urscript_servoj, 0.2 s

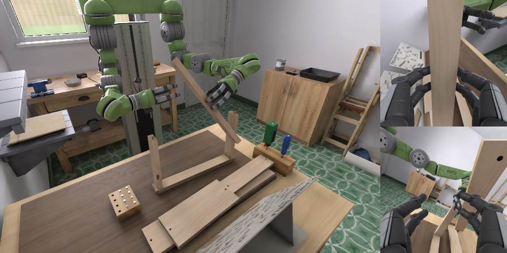R joints 17 -10 76 34 143 -135 30, 512 -73 398, 0 100 0, 87 0 49, 65, tips 18 -40 147, 18 41 147, -18 41 146, -18 -41 146. L joints 5 29 52 25 109 -130 31, 632 31 367, -3 -87 -50, -89 24 -37, 40, tips 18 28 146, 18 -28 146, -18 -28 146, -18 28 146. Torso joints 802. Base. Camera 1197 -452 700, -70 49 -52, 57 82 -1
servoj([0.2895, -0.1741, 1.3209, 0.5855, 2.5008, -2.3587, 0.5314]) # right
rq_move(123) # right
set_thumb([0.018, -0.040, 0.147]) # right
set_index([0.018, 0.041, 0.147]) # right
set_middle([-0.018, 0.041, 0.146]) # right
set_ring([-0.018, -0.041, 0.146]) # right
servoj([0.0918, 0.5052, 0.9006, 0.4309, 1.9101, -2.2716, 0.5465]) # left
rq_move(174) # left
set_thumb([0.018, 0.028, 0.146]) # left
set_index([0.018, -0.028, 0.146]) # left
set_middle([-0.018, -0.028, 0.146]) # left
set_ring([-0.018, 0.028, 0.146]) # left
set_torso([0.802])
set_base([0.000, 0.000, 0.0000])

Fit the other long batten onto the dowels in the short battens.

servoj([0.2907, -0.1777, 1.3237, 0.5873, 2.5044, -2.3622, 0.5340]) # right
rq_move(122) # right
set_thumb([0.018, -0.041, 0.147]) # right
servoj([0.0088, 0.7332, 0.8398, 0.3449, 1.6389, -2.3305, 0.6944]) # left
rq_move(203) # left
set_thumb([0.018, -0.014, 0.124]) # left
set_index([0.018, 0.029, 0.107]) # left
set_middle([-0.018, 0.028, 0.109]) # left
set_ring([-0.018, -0.028, 0.109]) # left
set_base([0.000, 0.000, -0.0001])
